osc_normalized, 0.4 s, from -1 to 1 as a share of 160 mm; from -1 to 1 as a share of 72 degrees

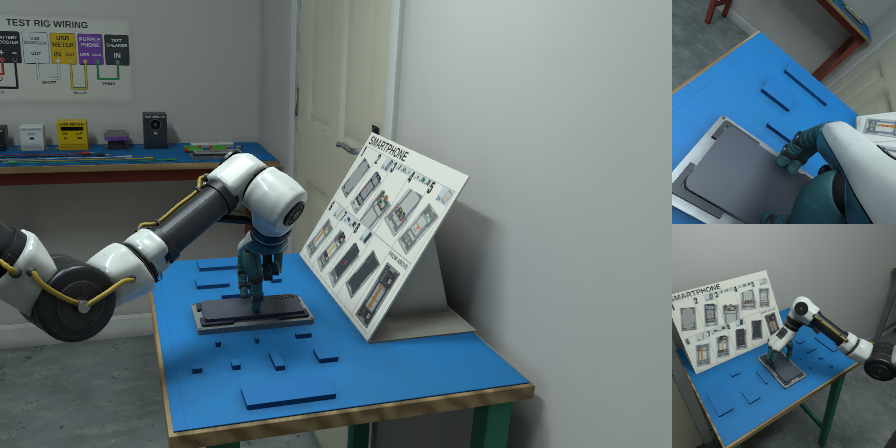R 583 -189 36, 0 0 -100, 50 87 0, 45, tips 15 18 124, 23 78 126, 6 78 126, -10 40 66, -22 39 60. Base. Camera -106 -987 480, 71 64 -28, 68 -74 4

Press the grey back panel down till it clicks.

[-0.005, 0.007, 0.042, 0.000, 0.000, 0.000, 0.05, -0.001, -0.008, 0.000, 0.007, -0.014, 0.000, 0.000, 0.000, 0.000, 0.000, 0.000, 0.000, 0.000, 0.000, 0.000, 0.000, 0.000, 0.000]
